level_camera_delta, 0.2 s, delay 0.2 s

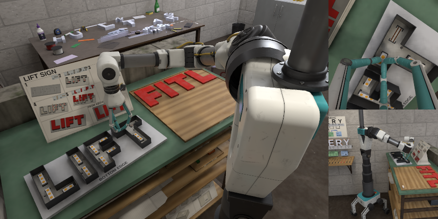R -215 651 719, 0 100 -1, 66 -1 -75, 4, tips 0 -12 198, 5 4 197, -4 4 197. Base. Camera 1549, -2 60 80, 100 3 0

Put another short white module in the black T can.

R500495501500500500511t500498501i505502502m492503502 B500500500
